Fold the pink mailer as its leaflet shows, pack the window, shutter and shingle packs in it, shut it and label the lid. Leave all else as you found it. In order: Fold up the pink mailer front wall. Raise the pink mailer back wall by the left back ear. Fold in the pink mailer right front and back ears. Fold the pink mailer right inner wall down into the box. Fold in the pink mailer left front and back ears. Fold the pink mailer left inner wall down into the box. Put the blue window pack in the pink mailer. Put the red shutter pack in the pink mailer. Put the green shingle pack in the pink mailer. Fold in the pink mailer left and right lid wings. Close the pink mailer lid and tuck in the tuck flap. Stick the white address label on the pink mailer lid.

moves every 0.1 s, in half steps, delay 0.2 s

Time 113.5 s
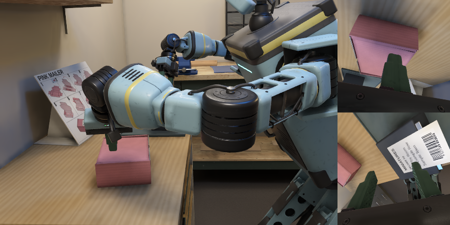C514 R491577632485586451543551575062e572542677 L458584482496585553400500493000e522545408

R532498551501466512500 L500500500
hold
R499500502
hold
R498500501
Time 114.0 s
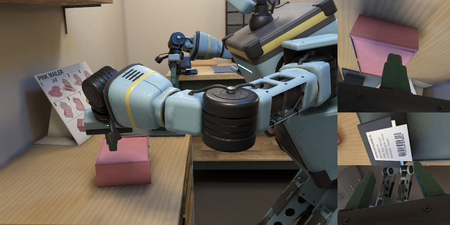C514 R500577646491585447514553584062e580547677 L458584483496585553400500493000e522545408

hold
hold
R498500499
hold
R498500501
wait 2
R487536489
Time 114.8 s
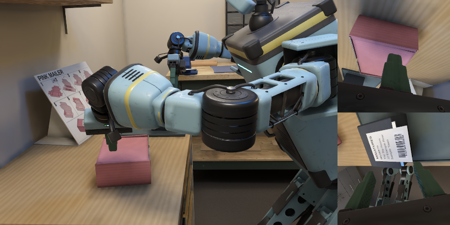C514 R499577646491585448514553584062e580546677 L458584483496585553400500493000e522545408

R476572479
R474580474
R479568475
R487556474500500500500
R494540477
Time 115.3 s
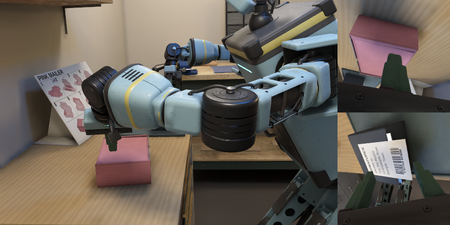C514 R495590641492585448514553584062e577545677 L458584483496585553400500493000e522545408

R498512484
R500486494
R499472498
R499470498500500500490
R501480502
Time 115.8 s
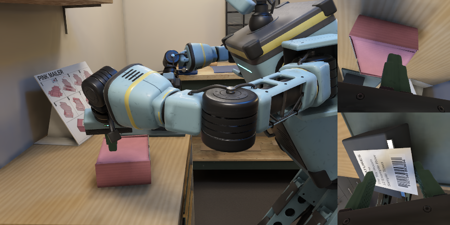C514 R494595637492585448514553584062e575544677 L458584483496585553400500493000e522545408

R502490506498500501475
R500496508
R501498510500500500472
R502500508
R502500506
